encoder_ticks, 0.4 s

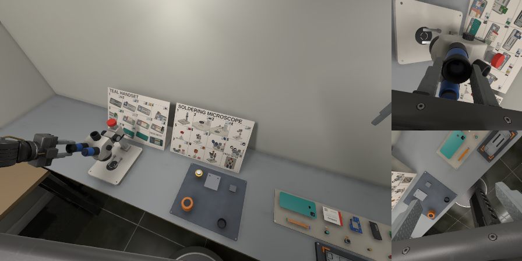R joints 159 51 -138 121 -83 38 -166, 390 -409 1371, 0 0 -100, -77 -64 0, 110. L joints 91 94 -120 105 -21 -3 -9, 454 577 1075, 64 -15 -75, 73 -18 66, 40. Torso joints 935. Base. Head 7 48. Camera 128 9 1628, 66 8 -75, 12 -99 0
3852,2634,483,3420,1108,2477,163,110,3083,3122,678,3245,1815,2015,1948,40,935,0,0,2048,2126,2600

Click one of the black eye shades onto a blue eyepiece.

3853,2635,483,3421,1107,2477,163,110,3082,3121,680,3244,1812,2016,1949,55,935,0,0,2048,2126,2600
